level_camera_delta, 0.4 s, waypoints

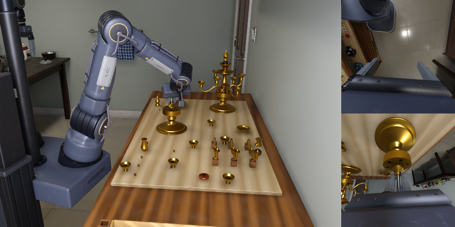R 5 434 1282, -19 70 68, -96 0 -26, 16. L -686 252 1438, 0 100 0, -94 0 35, 110. Base. Camera 581, 0 36 93, 100 0 0

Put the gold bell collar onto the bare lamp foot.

R500508499500500500514 L500500500 B500500500
